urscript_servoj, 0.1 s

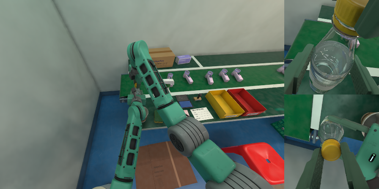R joints -4 53 21 45 126 140 33, 681 -194 261, 16 1 -99, -98 -11 -16, 30. L joints -35 29 21 49 148 36 11, 703 -200 180, 87 -37 -34, -41 -91 -7, 61. Torso joints 230. Base. Head -26 50. Camera 269 -34 698, 58 -28 -77, -44 -90 0
servoj([-0.0612, 0.9198, 0.3662, 0.7785, 2.1940, 2.4504, 0.5689]) # right
rq_move(181) # right
servoj([-0.6126, 0.5074, 0.3606, 0.8492, 2.5806, 0.6213, 0.1862]) # left
rq_move(105) # left
set_torso([0.230])
set_base([0.000, 0.000, 0.0000])
set_head([-0.4521, 0.8748])

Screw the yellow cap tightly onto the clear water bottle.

servoj([-0.0602, 0.9618, 0.2804, 0.8224, 2.1908, 2.4573, 1.0762]) # right
rq_move(253) # right
servoj([-0.6129, 0.5083, 0.3622, 0.8498, 2.5788, 0.6242, 0.1852]) # left
rq_move(120) # left
set_base([0.000, 0.000, 0.0002])
set_head([-0.4504, 0.8745])
